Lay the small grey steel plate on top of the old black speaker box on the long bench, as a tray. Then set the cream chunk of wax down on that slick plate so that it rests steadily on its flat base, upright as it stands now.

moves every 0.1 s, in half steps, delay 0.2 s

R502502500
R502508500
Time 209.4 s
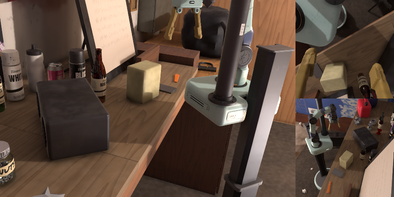C523 R529542479500600500410500457100e574502493

R500520500e498518500
R500536500e498536500
R500550500e500546500
R500558502e504544502
R500552502e502542500
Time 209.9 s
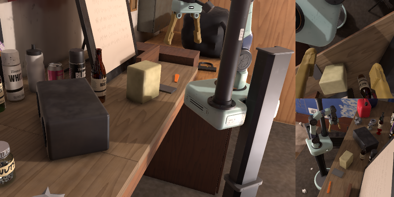C523 R529547479500600500410500457100e574505493

R502546500e500542500
R502542500e498542500
R502542500e498542500
R500542500e498542500
R500536500e496542498
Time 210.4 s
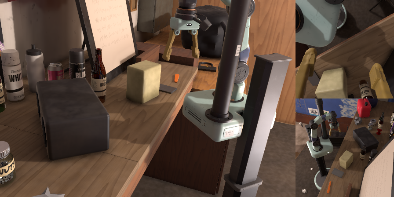C523 R529560479500600500410500457100e575517494

R502522500e494532498
R502508502
hold
hold
hold
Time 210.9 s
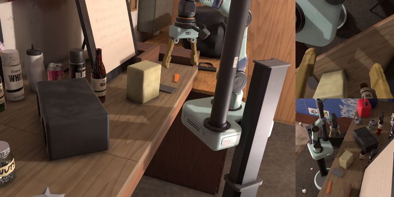C523 R529565479500600500410500457100e574525493

R502508508500498500490
R502512518502496500500
R503516536502492502500
R503522554504486502500
R506530576506482504500
R506536590508478506500
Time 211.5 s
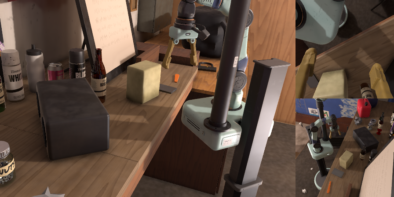C523 R529567483500600500411500454100e576525494

R507538598510476506500
R507536596510478506500
R504532582510482506500
R504526566510486506500
R503518546508490504500
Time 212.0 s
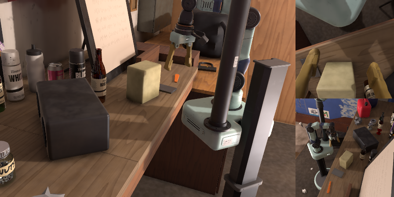C523 R531576507494600505422499437090e584525494

R503510528506494502500
R500506512
R500504504
hold
hold
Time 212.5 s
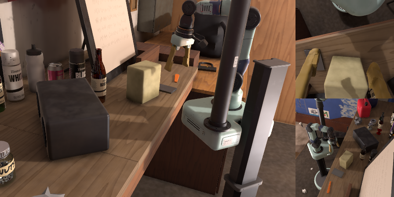C523 R531579516491599509427500432090e584525494

hold
hold
R500504500
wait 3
R500506508500498500500
R502510518502494502500
R503514536504492504500
R503518550506490506500
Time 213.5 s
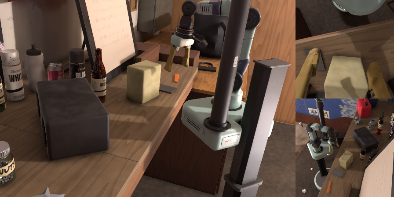C523 R531580517491599510427500431090e584525494

R506524560508488508500
R508526566510488512500
R510528568512488514500
R512528566514486516500
R512528564516486518500
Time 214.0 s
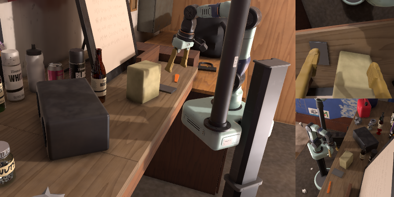C523 R532585531482597514434499424090e583525493

R510526562517488520500
R508524558517490520500
R505524552517492520500
R501522546517492520500
R495522540515494520500
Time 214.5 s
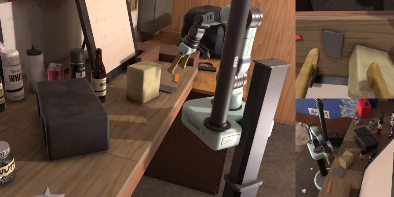C523 R534591545466592522443499418090e582525492

R491522534512494518500
R487524530512496516500
R483526526510496514500
R481528523508496514500
R479530519506498512500
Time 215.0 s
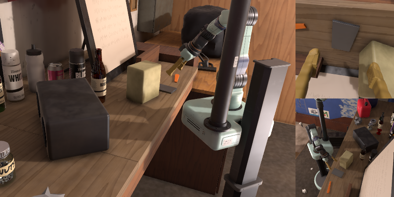C523 R532596556450581530448500415090e579525497

R478532517506498510500
R478532513506498508500
R478532513506498508500
R478534511504498508500
R480536511504498508500
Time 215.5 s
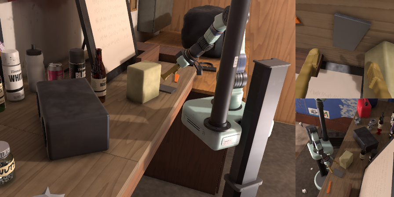C523 R527603561442574533450500413090e576526506

R482532506504498506500
R486528504
R492522502502500502500
R498516502
R500510500
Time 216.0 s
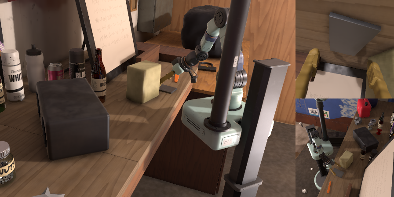C523 R522611563438570535452500413090e571529515

hold
hold
hold
R500506504
R498512508
R498522506
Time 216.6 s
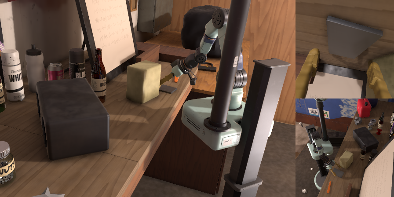C523 R522613563437569535451500413090e570530517

R498528504
R500528502
R500522500
R500516498
R500510498
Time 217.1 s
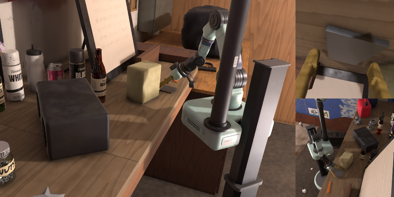C523 R521617565437569535451500413090e568533522

R500506500
hold
hold
R500506500500500500490
R500506500500500500490
R500506500500500500490
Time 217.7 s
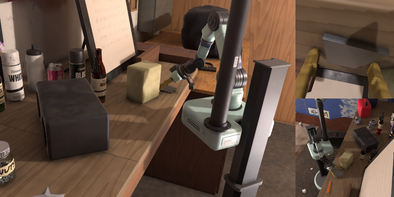C523 R521619565437569535451500413090e568534523

hold
hold
R500506500500500498469
hold
hold
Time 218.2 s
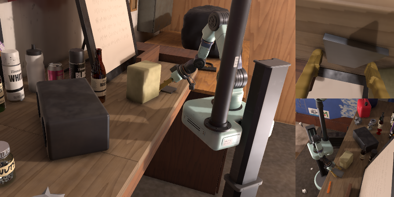C523 R521619565437569535451500413078e568534523

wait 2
R498504504
R498494504e500486498
R498480504e500472500
R500462502e502458496
R504446498e508448486
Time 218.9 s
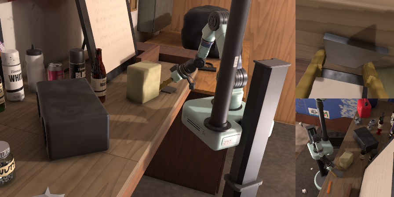C523 R521618565437570535451500413069e568533523

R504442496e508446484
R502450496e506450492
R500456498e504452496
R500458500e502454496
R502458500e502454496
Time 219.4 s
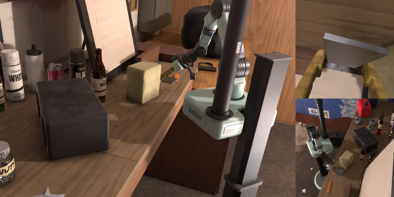C523 R521606565437570535451500413069e568521521

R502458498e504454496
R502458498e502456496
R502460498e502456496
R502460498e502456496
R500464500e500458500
